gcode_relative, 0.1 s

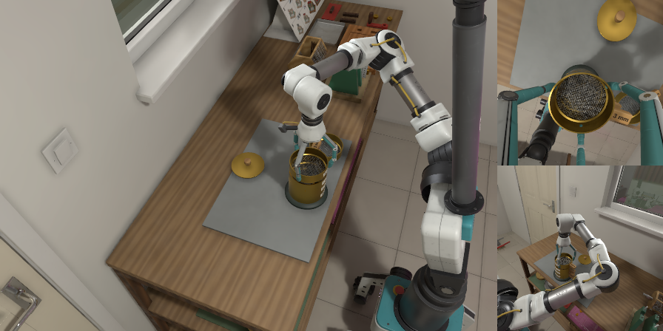R 505 -74 155, 0 0 -100, -14 -99 0, 114, tips 0 -60 199, 55 34 199, -55 34 199. Camera 278 726 1156, 31 -56 -77, -90 -42 -6

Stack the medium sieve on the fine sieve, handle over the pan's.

G91 G1 X0.0 Y-0.1 Z-2.3 A0.0 B0.0 C0.0 S98.9
